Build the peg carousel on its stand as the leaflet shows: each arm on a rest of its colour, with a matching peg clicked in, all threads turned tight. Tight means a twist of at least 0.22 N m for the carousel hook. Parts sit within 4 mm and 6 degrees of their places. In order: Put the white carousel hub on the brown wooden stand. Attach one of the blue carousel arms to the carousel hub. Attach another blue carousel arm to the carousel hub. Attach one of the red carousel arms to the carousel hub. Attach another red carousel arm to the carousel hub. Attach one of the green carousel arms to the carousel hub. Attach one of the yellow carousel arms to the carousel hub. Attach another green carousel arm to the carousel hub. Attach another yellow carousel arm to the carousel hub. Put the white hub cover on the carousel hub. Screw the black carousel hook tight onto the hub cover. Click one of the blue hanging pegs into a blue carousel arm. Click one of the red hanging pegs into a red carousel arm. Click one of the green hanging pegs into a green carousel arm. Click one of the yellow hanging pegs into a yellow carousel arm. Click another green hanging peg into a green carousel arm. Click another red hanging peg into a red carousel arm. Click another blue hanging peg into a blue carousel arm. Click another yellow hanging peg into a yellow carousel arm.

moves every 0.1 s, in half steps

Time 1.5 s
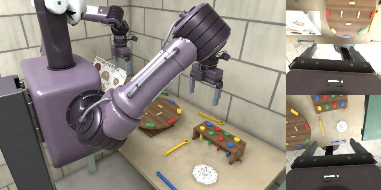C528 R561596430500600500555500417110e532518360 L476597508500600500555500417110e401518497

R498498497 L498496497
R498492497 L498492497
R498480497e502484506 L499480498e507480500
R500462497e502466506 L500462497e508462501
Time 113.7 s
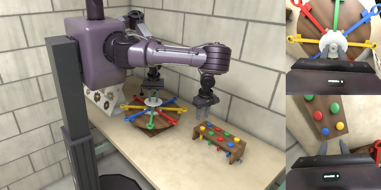C528 R580654481500600501408500462040e561551417 L517641505500600500401500513029e491542567

hold
hold
hold
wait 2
L498498504
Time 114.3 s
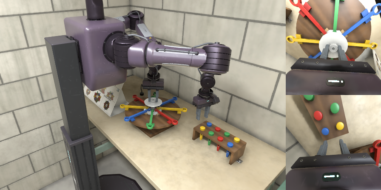C528 R580654480500600501408500462040e561551417 L517642505500600500401500513029e491543567

hold
hold
L496496501
hold
hold
hold
L497498500
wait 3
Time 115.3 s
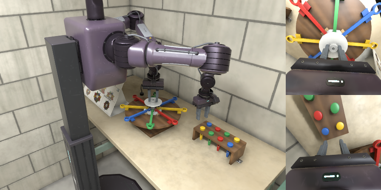C528 R580654480500600501408500462040e561551417 L517642505500600500401500513029e491543568

L496502501
L496506501
L497510500
L497512500
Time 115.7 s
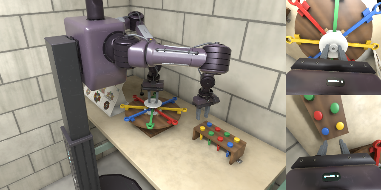C528 R580654481500600501408500462040e561551417 L516644505500600500401500513029e491544567

L497520502
L497528502
L497526500
L497516500
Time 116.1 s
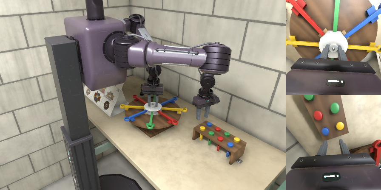C528 R580654481500600501408500462040e561551417 L516650505500600500401500513029e492547567

L497506500
hold
hold
L498502501500500500523
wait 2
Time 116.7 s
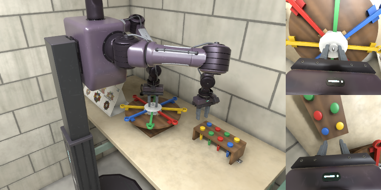C528 R580654480500600501408500462040e561551417 L516650505500600500401500513029e492548567

hold
L497500500
hold
L496486501
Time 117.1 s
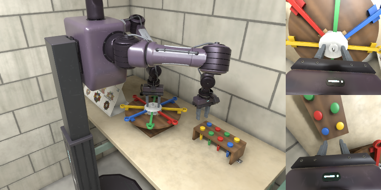C528 R580654481500600501408500461040e561551417 L516650505500600500401500513052e492548566

L496466501
L495456511
L491464529
L487478555500502500500e472476540
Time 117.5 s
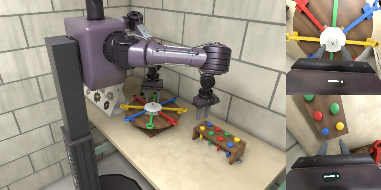C528 R580654480500600501408500462040e561551417 L516643509500600500401500513052e490544570

L482492586
L479500605500504500504
L476506612
L476510615500504500500
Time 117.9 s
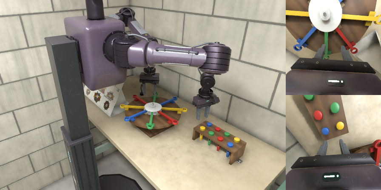C528 R580654481500600501408500462040e561551417 L512644532500600500401500516055e477541585

L476512615500506500500e425490557
L476510615
L477510614502504499500
L476512615502504499500
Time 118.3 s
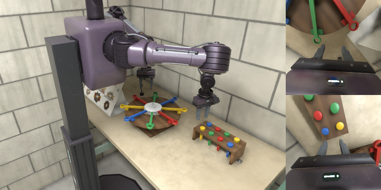C528 R580654480500600501408500462040e561551417 L507647557500600500402500519056e460539597

L477512617500504500500e425516533
L477512617500504500500e432520525
L476514615500504500500e436528520
L478516608502504499500e449528514
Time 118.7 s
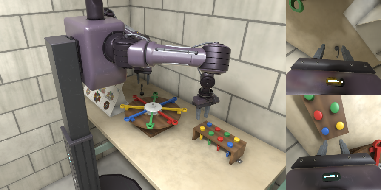C528 R580654481500600500408500462040e561551417 L502651583500600499403500522056e443543603

L478520601503504500500
L485520579
L490524549500502500500
L494520523
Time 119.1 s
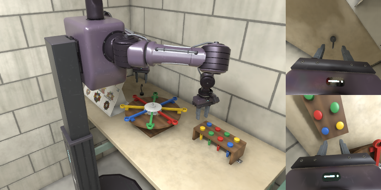C528 R580654481500600500408500462040e561551417 L499656598500600500403500524056e437546605

L497508507
L497500500
L498498497
hold
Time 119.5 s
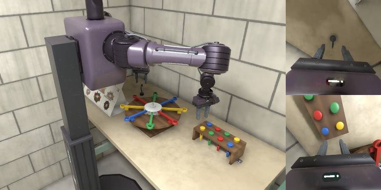C528 R580654481500600500408500461040e561551417 L499657598500600500403500524056e437547605

hold
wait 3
L499496496
hold
hold
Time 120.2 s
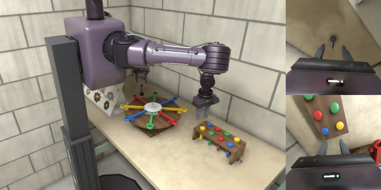C528 R580654481500600500408500462040e561551417 L500657598500600500403500524056e437547605

hold
L499518496
L500540493
Re503502508 L499554496e518542497
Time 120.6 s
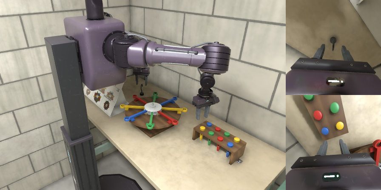C528 R580654481500600501408500462040e561551417 L500662597500600500403500524056e439549605

L499560498
L497562500
L499556498
L499540498
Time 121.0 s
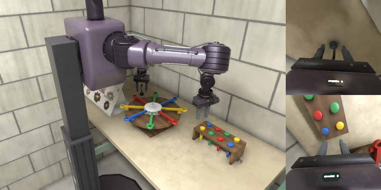C528 R580654481500600500408500461040e561551416 L500675597499600500403500524056e443558604

L499524498
hold
L497500500
hold
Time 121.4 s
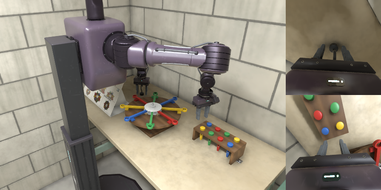C528 R580654481500600501408500462040e561551416 L500679597500600500403500524056e444560603

L497498500502500499460
L497498500500500500460
L497498500500500500460
L499496498500500500460
